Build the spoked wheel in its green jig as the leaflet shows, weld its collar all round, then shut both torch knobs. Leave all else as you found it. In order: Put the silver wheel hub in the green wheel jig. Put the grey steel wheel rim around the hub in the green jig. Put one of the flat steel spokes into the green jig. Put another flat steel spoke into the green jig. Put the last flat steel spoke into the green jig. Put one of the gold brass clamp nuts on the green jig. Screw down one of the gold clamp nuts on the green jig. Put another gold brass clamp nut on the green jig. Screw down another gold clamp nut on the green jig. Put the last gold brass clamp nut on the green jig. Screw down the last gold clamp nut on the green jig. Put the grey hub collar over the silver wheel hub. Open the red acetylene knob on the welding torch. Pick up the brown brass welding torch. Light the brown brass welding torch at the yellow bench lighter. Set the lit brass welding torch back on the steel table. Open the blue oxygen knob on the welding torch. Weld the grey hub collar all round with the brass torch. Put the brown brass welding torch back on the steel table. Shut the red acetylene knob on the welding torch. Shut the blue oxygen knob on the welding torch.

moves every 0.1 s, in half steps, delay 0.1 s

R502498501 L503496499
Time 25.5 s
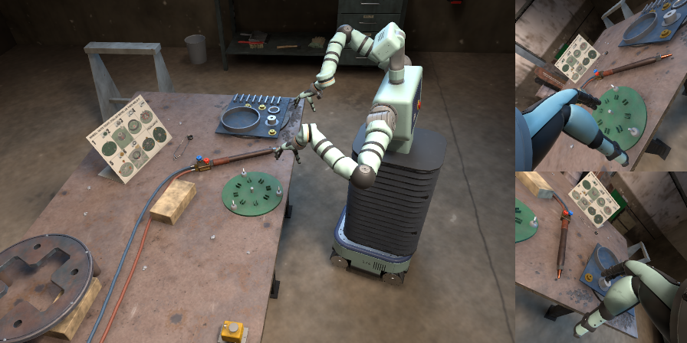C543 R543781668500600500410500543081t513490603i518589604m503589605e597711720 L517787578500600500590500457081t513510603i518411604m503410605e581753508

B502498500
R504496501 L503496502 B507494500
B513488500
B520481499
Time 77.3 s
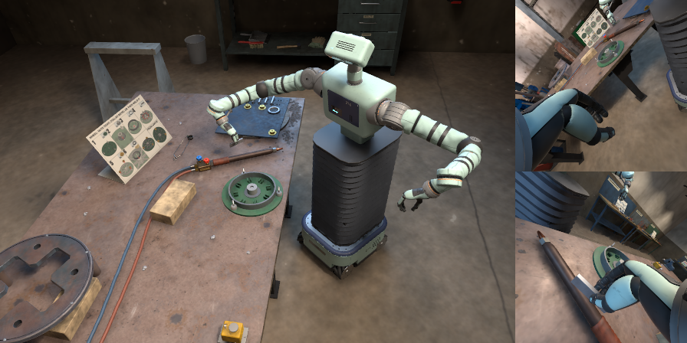C543 R452819649515599503551495414003t514532604i517547605m503547604e490776708 L624785495501600500598499479019t513476604i518444606m503445605e691756543

R535496395501518498500
R548496402501518498500
R557498406501518498500
R563498407501518498500
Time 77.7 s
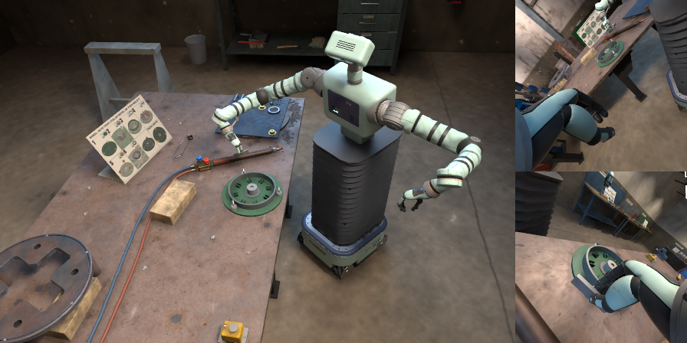C543 R461819627517598503539496408003t514532604i518547605m503547604e490782700 L625785495500600500598499479019t513476604i518444606m503445605e691756543

R564498410501518498500
R564496410499518497500
R564496410499516497500
R561498413501516498500t501514495i499489496e505522446
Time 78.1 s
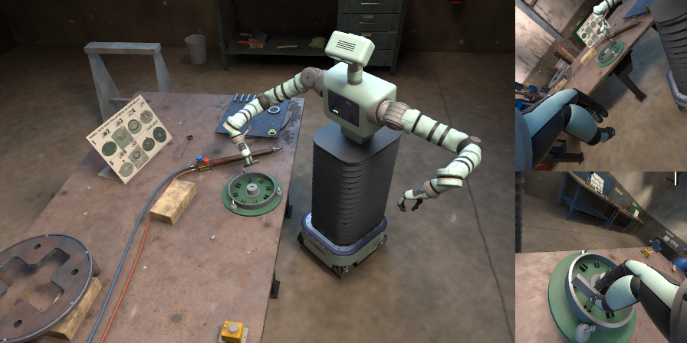C543 R475819607519598503526498404003t514532604i518547605m503547604e490786691 L625785495500600500598499479019t513476604i518444606m503445605e691756543

R557500420501516498500e507522444
R549502432501514498500e507518451
R539506447501510498500
R529512461501508498500t501513495i500490496m501497499
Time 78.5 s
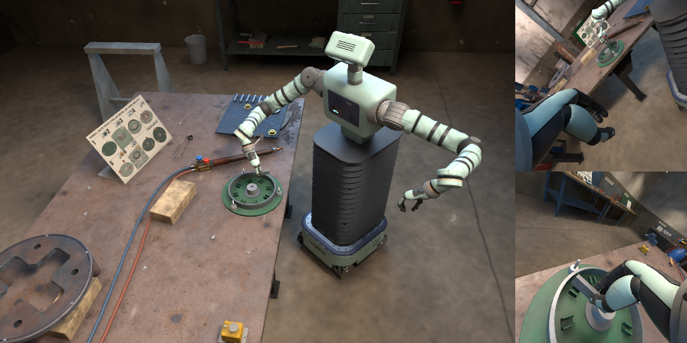C543 R486821590521598503516500401003t513531604i517547605m503547604e491790681 L625785495500600500598500479019t513476604i518444606m503445605e691756543

R520516475
R512518486497502501500t500512496i500491496
R505518496
R502514501
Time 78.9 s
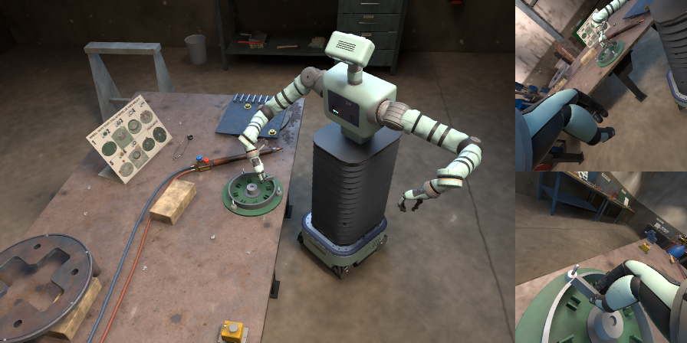C543 R488825587521598502514499401003t513531604i517547605m504548604e493792678 L625785495500600500598500479019t513476604i518444606m503445605e691756543

R501504503500500500500i500492497
hold
hold
hold
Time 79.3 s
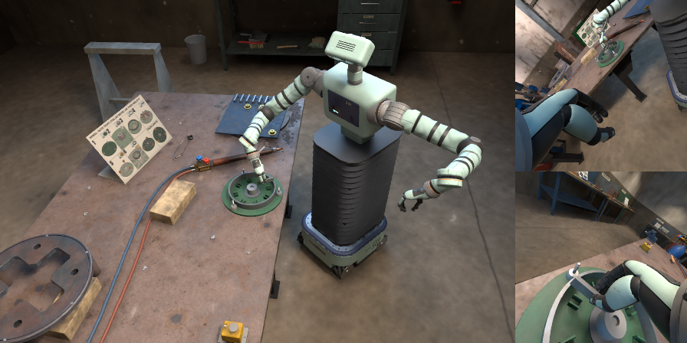C543 R488826587521598503514499401003t513531604i518547605m504548604e494793678 L625785495500600500598500479019t513476604i518444606m503445605e691756543

hold
R499496504
hold
Rt502511496
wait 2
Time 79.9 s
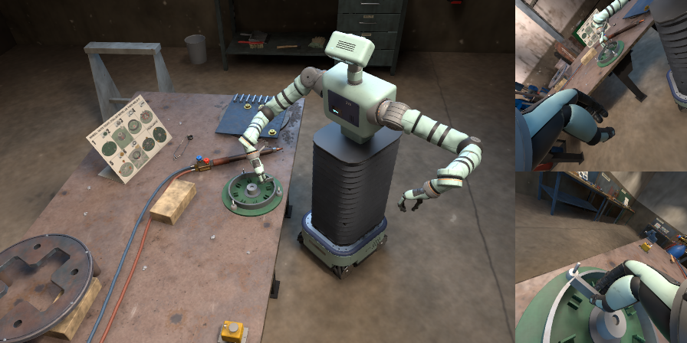C543 R488826587521598502514499401004t513531604i518547605m504548604e494793678 L625785495500600500598500479019t513476604i518444606m503445605e691756543

R498502503501496491500
R498506503503492485500
R499512502501494491500
R499514502
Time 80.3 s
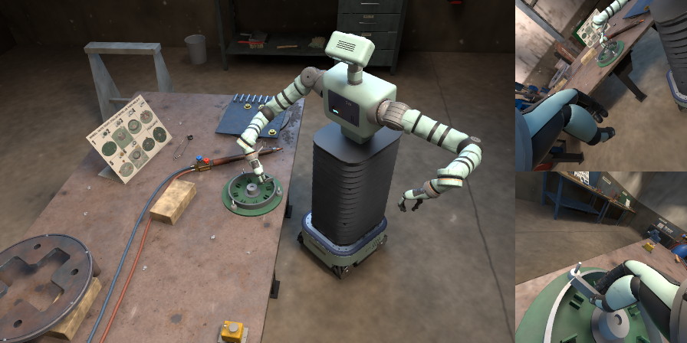C543 R488827587528596505518500402004t513531604i518547605m504548604e494793676 L625785495500600500598500479019t513476604i518444606m503445605e691756543

R496510502500500500500
R494504501499500502500
R497502501498500511500
R502504504495500521500
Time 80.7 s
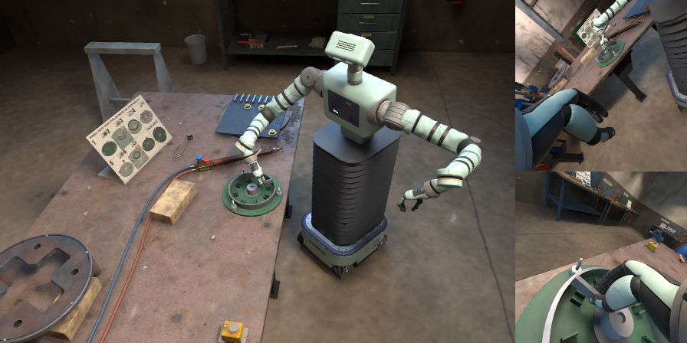C543 R487830587527596504518499402004t513531604i518547605m504548604e494793676 L625785495500600500598500479019t513476604i518444606m503445605e691756543

R507506504495500521500
R507510504497500515500
R503512502497500508500
R502516504
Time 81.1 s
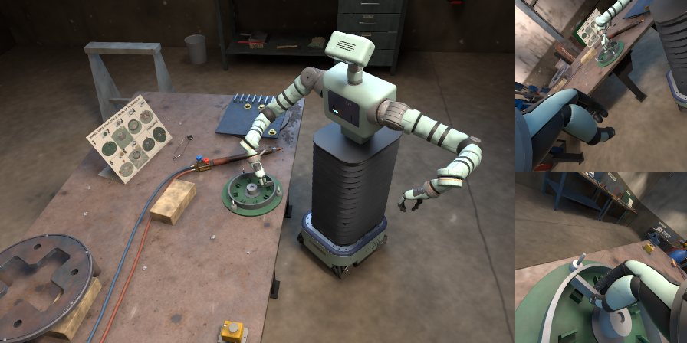C543 R487833587513599502518499402004t513531604i518547605m504548604e496796678 L625785495500600500598500479019t513476604i518444606m503445605e691756543

R502518504
R501516503
R501508503
hold
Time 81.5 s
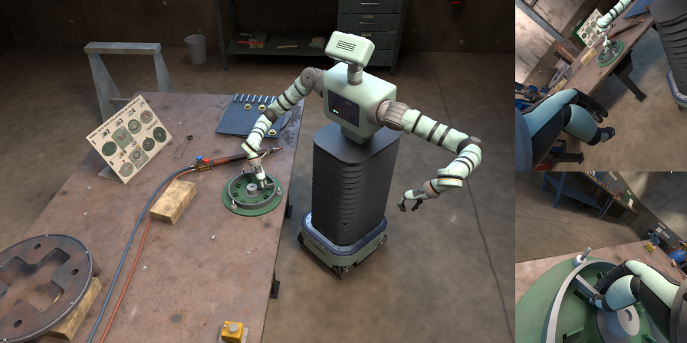C543 R488836587513599501518499402004t513531604i518546605m504548604e497797678 L625785495500600500598500479019t513476604i518444606m503445605e691756543

hold
hold
R501500503t500506498i500496499m500498499
Rt500501500i500501500m500500501
Rt500499500m500501500
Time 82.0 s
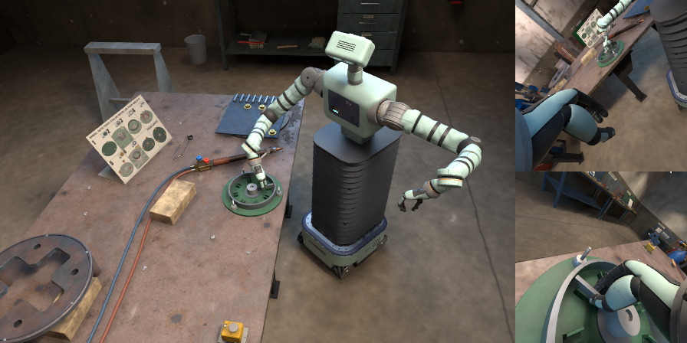C543 R488836587513599501518499402004t513530604i518546605m504548604e497797678 L625785495500600500598500479019t513476604i518444606m503445605e691756543

R502496504t500499500i500502500m500502500
R502472504t500498499i500503500m500503499
R498442506t500498500i500503500m500503500
R485426526500504500500t500495500i500507500m500505500
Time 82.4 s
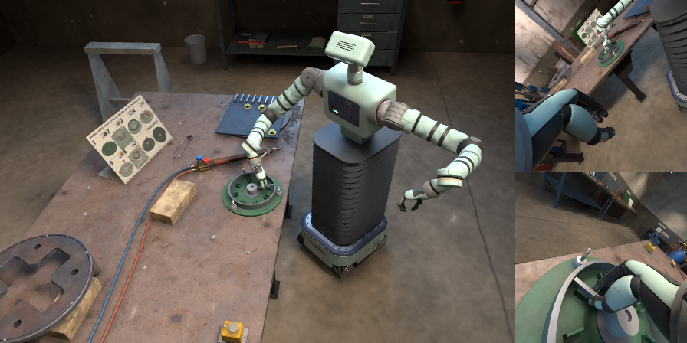C543 R488832588513599501518499402008t513528604i518549605m504550604e495795679 L625785495500600500598500479019t513476604i518444606m503445605e691756543

R472426549501508498500m500505501e476468539
R457446570501516498500t500496500e487474559
R446470587503526499500e496478577
R441486593503530499500m499501500
